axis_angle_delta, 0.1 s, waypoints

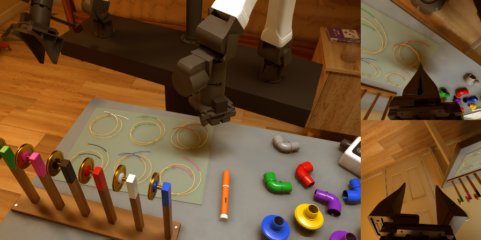R 307 -325 884, 68 16 -72, 14 93 34, 75. L 322 191 855, 13 10 -99, -74 67 -3, 0. Camera 844 380 1399, -65 -31 -70, -44 90 0

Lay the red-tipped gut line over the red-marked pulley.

left position: 0.4 -0.4 3.2; rotation: 0.57 -0.80 -0.20 6.3
